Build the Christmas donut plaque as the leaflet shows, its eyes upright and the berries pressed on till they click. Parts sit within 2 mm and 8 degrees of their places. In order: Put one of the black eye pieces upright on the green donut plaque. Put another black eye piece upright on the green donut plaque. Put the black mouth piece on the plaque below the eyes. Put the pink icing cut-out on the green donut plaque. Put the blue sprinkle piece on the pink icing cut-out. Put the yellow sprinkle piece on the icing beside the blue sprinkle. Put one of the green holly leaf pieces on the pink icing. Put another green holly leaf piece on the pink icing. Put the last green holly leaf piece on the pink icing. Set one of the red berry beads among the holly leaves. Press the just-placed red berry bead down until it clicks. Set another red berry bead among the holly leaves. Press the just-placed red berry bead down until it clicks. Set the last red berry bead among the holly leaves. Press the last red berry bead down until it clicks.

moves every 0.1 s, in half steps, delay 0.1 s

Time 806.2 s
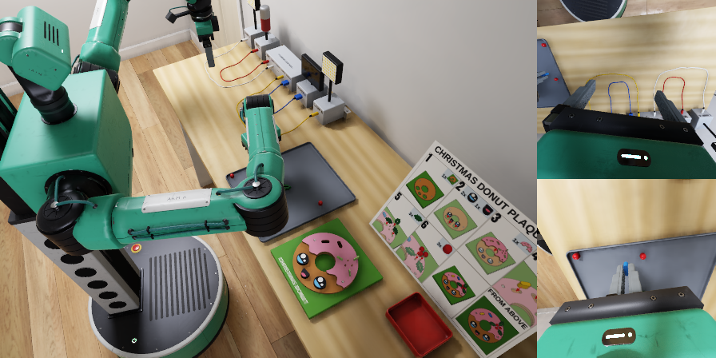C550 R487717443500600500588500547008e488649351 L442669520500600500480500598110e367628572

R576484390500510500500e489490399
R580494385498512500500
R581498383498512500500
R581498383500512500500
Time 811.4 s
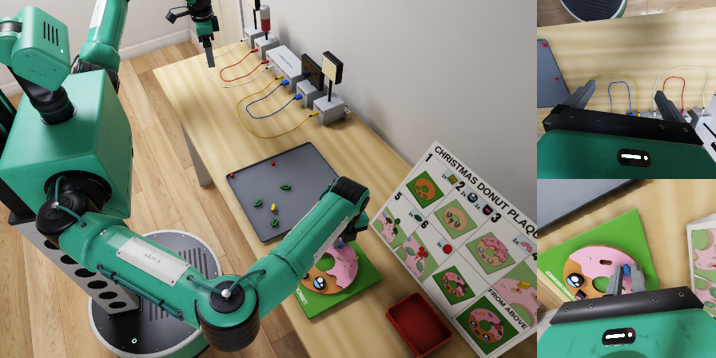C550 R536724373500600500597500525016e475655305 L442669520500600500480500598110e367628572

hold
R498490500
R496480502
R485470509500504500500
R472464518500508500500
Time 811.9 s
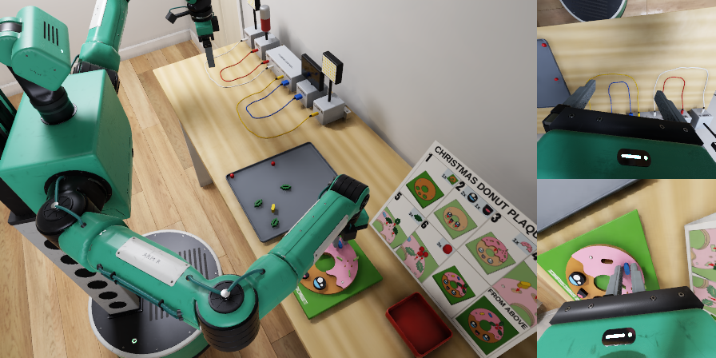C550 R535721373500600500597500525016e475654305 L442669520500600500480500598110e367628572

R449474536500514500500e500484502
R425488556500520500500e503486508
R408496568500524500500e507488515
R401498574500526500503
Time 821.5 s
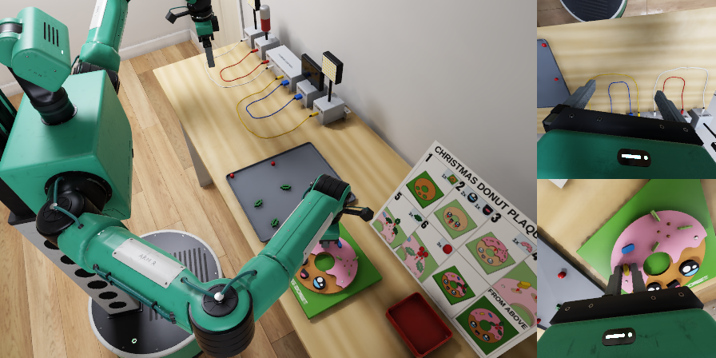C550 R526724376500600500498500400016e473652302 L442669520500600500480500598110e367629572

R498496500
R498490500
R498480502
R491470513
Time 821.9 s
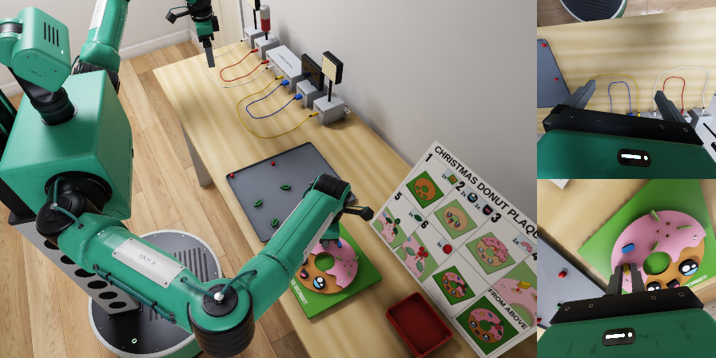C550 R526723376500600500498500400016e473652302 L442669520500600500480500598110e367629572

R483464531
R469472557e519482536
R457486583e526482550
R447496604500498500500
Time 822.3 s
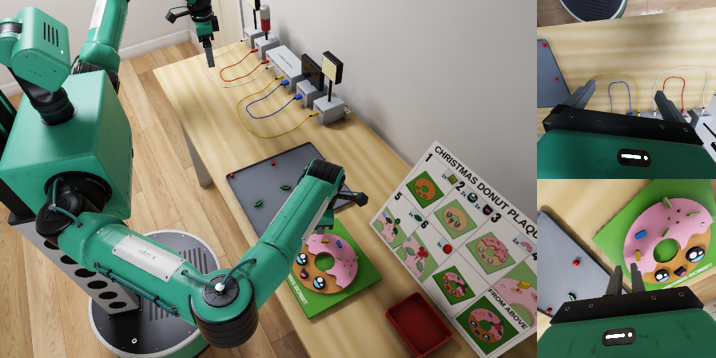C550 R522717384500600500498500400016e474649305 L442669520500600500480500598110e367629572

R442498613500498500514
R442498615
R442500611500498500500
R447504602
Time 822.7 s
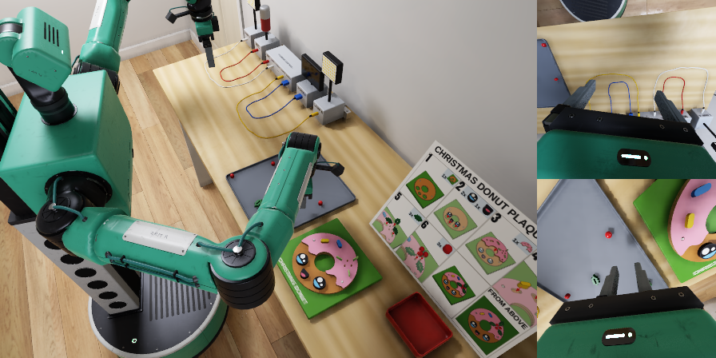C550 R511717408500600500499500400030e481647319 L442669520500600500480500598110e367629572

R454510586
R464522567
R474532546e512514549
R486528525e506508527
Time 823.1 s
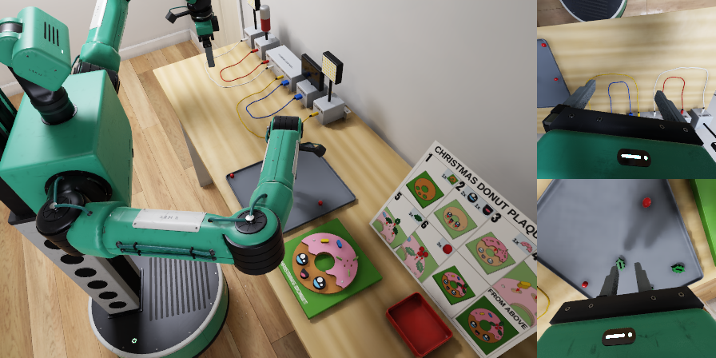C550 R502721425500600499499499400030e485648335 L442669520500600500480500598110e367629572

R493516511
hold
hold
hold
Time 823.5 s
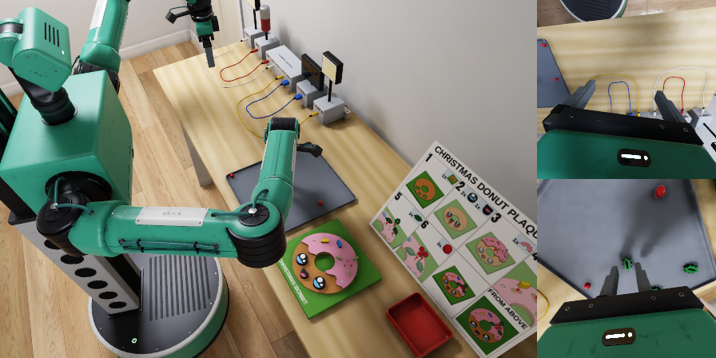C550 R501724428500600500499500400030e486649339 L442669520500600500480500598110e367629572

hold
hold
hold
R498498496
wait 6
R498510498
R500522498500498500500
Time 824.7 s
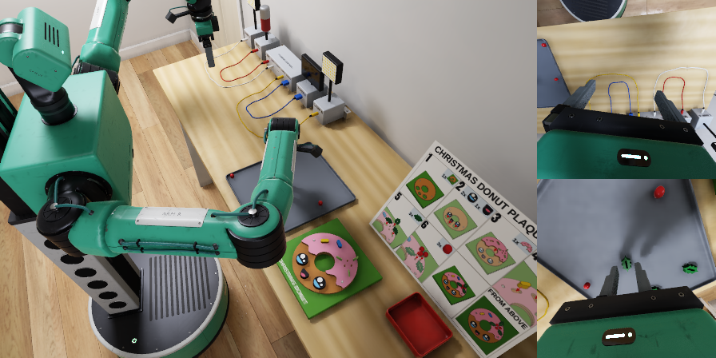C550 R501724428500600500499500400030e486649339 L442669520500600500480500598110e367629572

R500528498
R498522498
R498512498
R498502498
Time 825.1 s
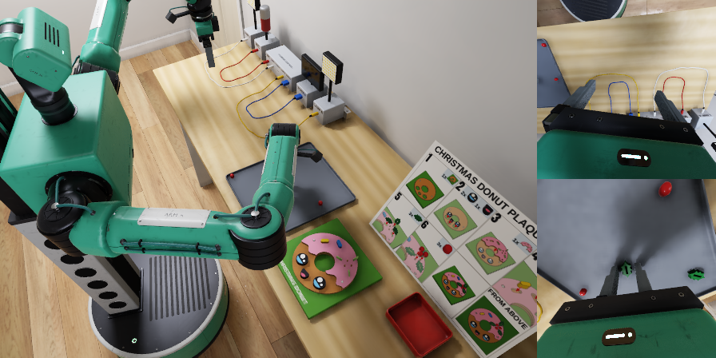C550 R501729428500600500500500400030e487652339 L442669520500600500480500598110e367629572

hold
R498498498502500500479
hold
hold
hold
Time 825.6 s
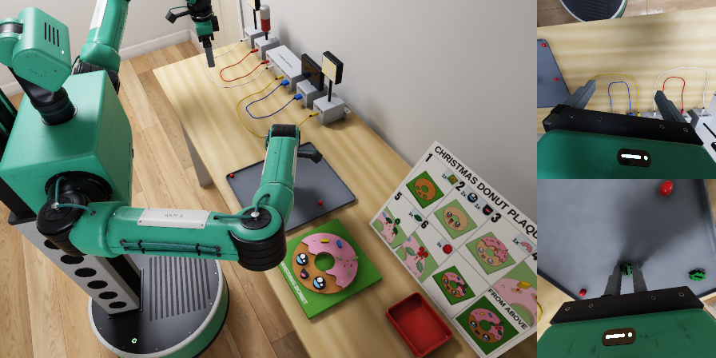C550 R501729428500600500500500400019e487652339 L442669520500600500480500598110e367629572

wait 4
R498490498
R501478494
R508456481500506500500
R517442461500512500500
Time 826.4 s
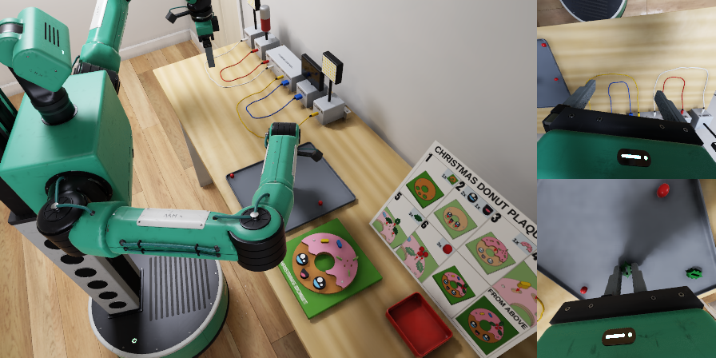C550 R502726427500600500500500400019e486651338 L442669520500600500480500598110e367629572

R534448431500520500500
R549466404500526500500
R558482385500532500500
R561494379500534500500e471500417
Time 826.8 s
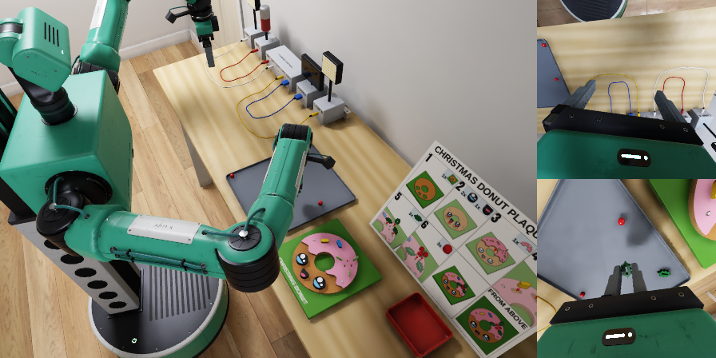C550 R511717408500600501481501402019e482647322 L442669520500600500480500598110e367629572

R561498377498536500500e469498423
R561498377498536500500e470502433
R559498381498534500500e469504439
R558498385500532500500
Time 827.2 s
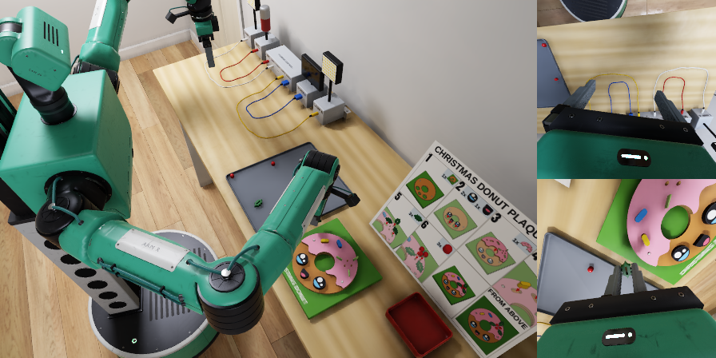C550 R522717386500600500460500409019e476647309 L442669520500600500480500598110e367629572

R551498396500530498500
R542502413500526498500
R529506438498518500500
R520512460498512500500
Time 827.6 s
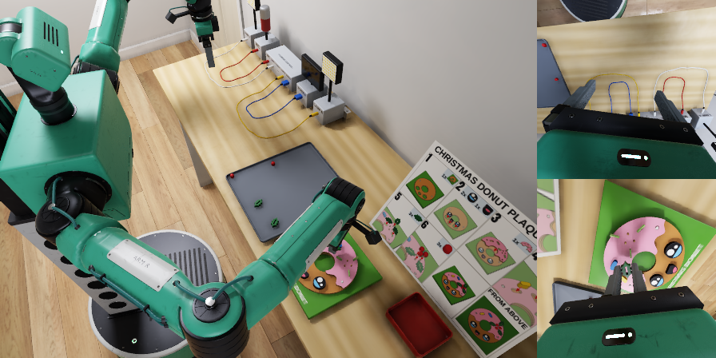C550 R532718366500600501442501419019e471649299 L442669520500600500480500598110e367629572

R510512479
R503510490
hold
hold
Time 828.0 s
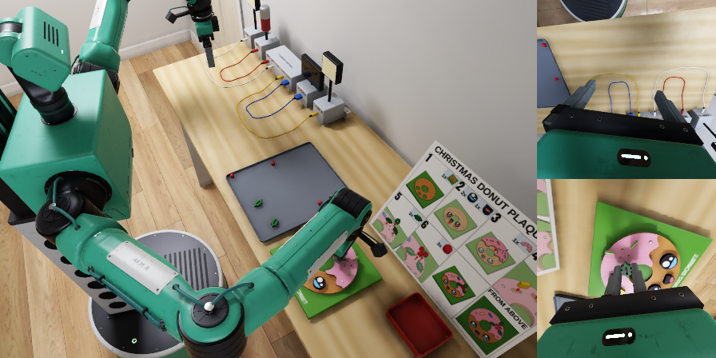C550 R535720362500600500439500421019e470650298 L442669520500600500480500598110e367629572

hold
hold
hold
R498498502
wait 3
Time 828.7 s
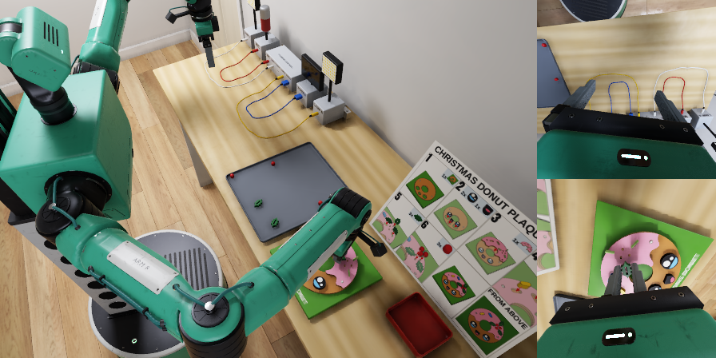C550 R534720362500600500439500421019e470650298 L442669520500600500480500598110e367629572

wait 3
R498500500
R496502500500502500500
R496504500
R496504500
R498504500
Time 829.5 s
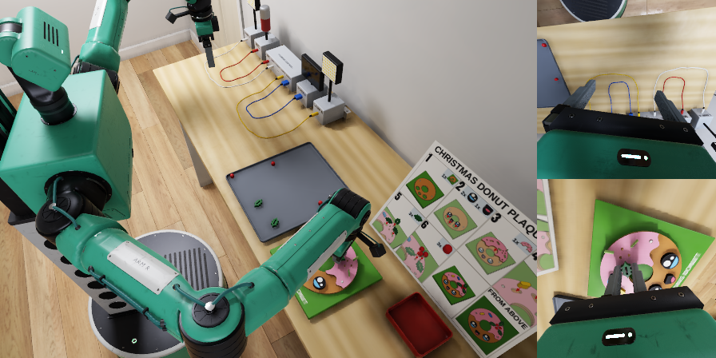C550 R534721362500600500438500421019e470650298 L442669520500600500480500598110e367629572

hold
hold
R498500500
hold
hold
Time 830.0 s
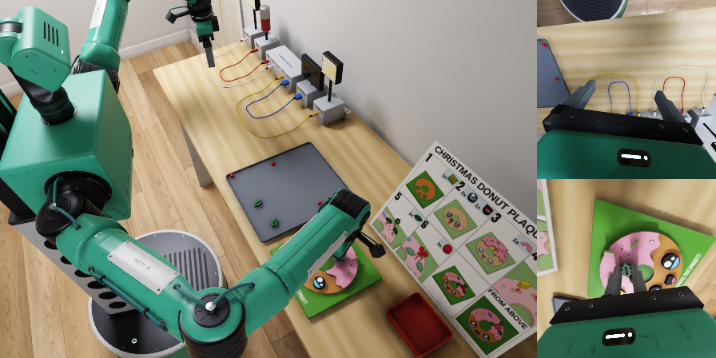C550 R534722363500600500438500421019e470651298 L442669520500600500480500598110e367629572

hold
R498502498
R498506498
R498508498
R498506500
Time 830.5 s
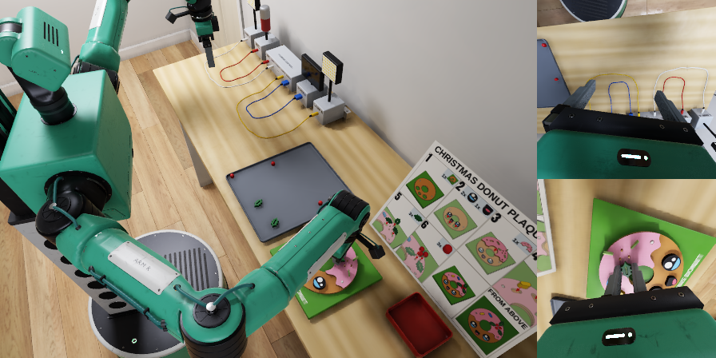C550 R534723362500600500438500421019e470651298 L442669520500600500480500598110e367629572

hold
R498500500500500500510
R498500500500500500508
hold
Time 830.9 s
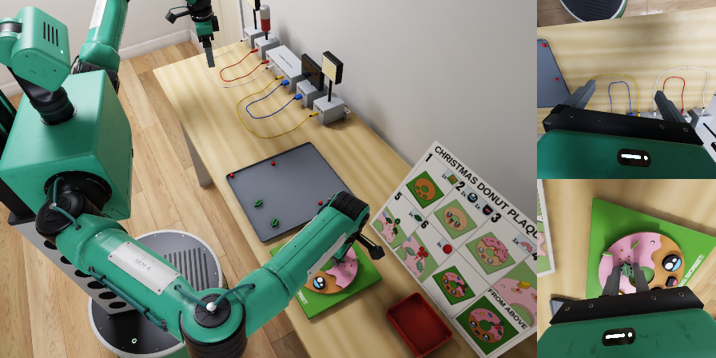C550 R534724362500600500438500421028e470652298 L442669520500600500480500598110e367629572

hold
R498496500
R498488500
R496480502500498500500
R485470511500488500500
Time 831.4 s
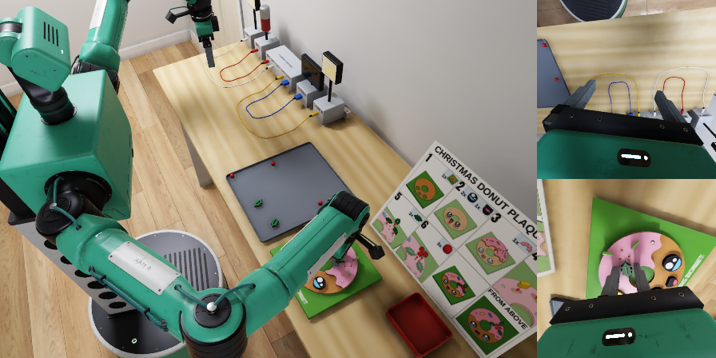C550 R534722363500600500439500421027e470651298 L442669520500600500480500598110e367629572

R470466525500476500500
R446474547500458500500e501482506
R424488568500442500500
R408496582500432500500
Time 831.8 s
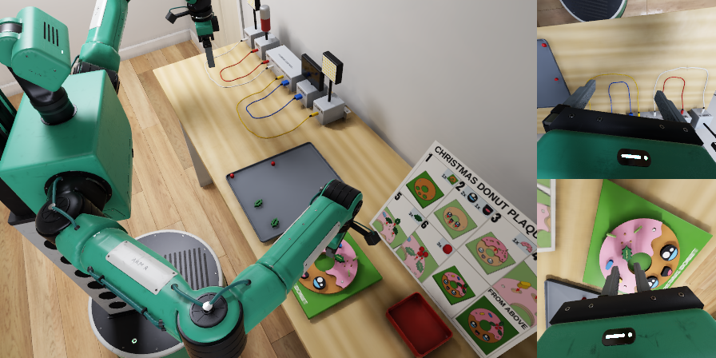C550 R528717368500600500453500412027e470649298 L442669520500600500480500598110e367629572

R404498588500426500503
R402500590502424502500
R400500590502424502500
R402500588500424500500e529490555
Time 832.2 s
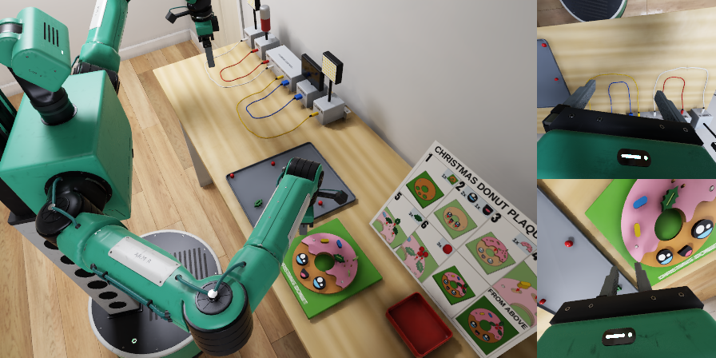C550 R509717386501600500503500400030e472648302 L442669520500600500480500598110e367629572

R402500586500424500500
R411502579500432502500
R422510569502442502500
R441522553502454500500
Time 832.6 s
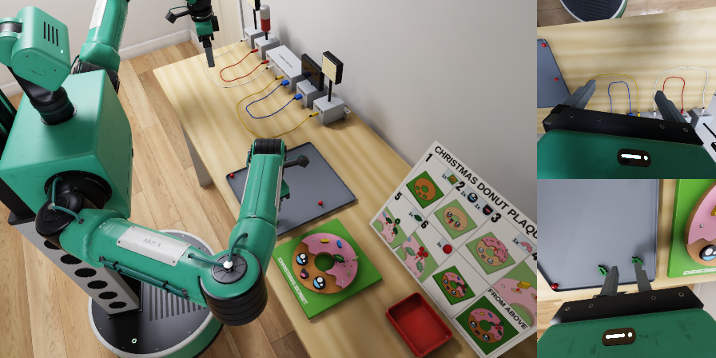C550 R488718406500600499558499418030e480647317 L442669520500600500480500598110e367629572

R457532536502466500500
R474528520500480500500
R487516509500492500500
R494506501
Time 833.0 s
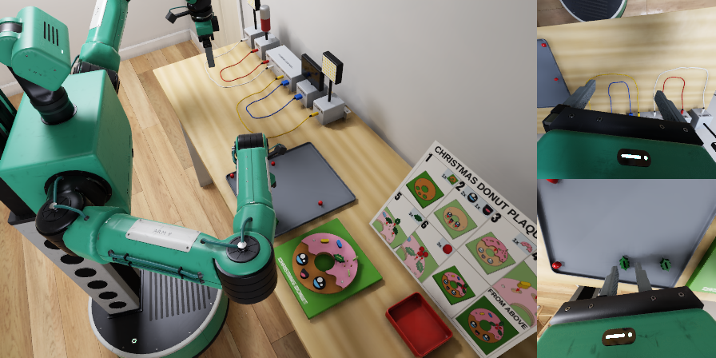C550 R480723413500600500573500432030e482649323 L442669520500600500480500598110e367629572

hold
hold
R500498498
hold
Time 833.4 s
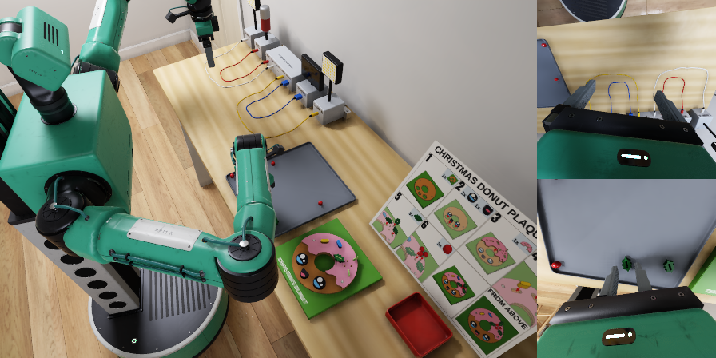C550 R480724413501600500574500433030e483650323 L442669520500600500480500598110e367629572

hold
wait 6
R500510496
R500522496
R498526496
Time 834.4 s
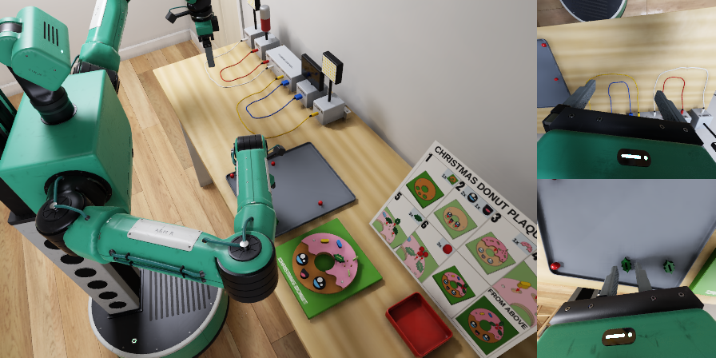C550 R480725413501600500574500433030e483650323 L442669520500600500480500598110e367629572

R498522498
hold
hold
hold
